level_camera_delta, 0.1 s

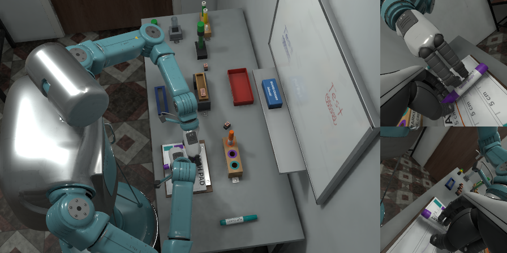R -83 1258 574, 0 100 4, -17 -4 99, 31, tips 16 22 124, 21 69 126, 3 68 126. L -31 1280 617, 2 100 -3, -28 4 96, 12, tips 15 -33 124, 21 -61 125, 4 -60 126. Base. Camera 1326, -3 86 51, 100 3 0

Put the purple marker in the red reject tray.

R522482460502501495499t499502500i500501500m500501500 L516478531499486497488t501485494i500509497m500506498
